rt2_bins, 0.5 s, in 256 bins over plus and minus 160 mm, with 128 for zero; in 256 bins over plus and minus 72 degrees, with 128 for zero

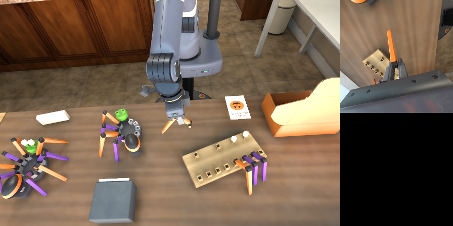R 509 -51 155, 0 17 -99, -100 -1 0, 12. Base. Camera 876 -66 687, -59 -3 -80, 4 100 -7

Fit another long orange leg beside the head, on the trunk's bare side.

0 80 53 105 128 128 46 255 128 128 128
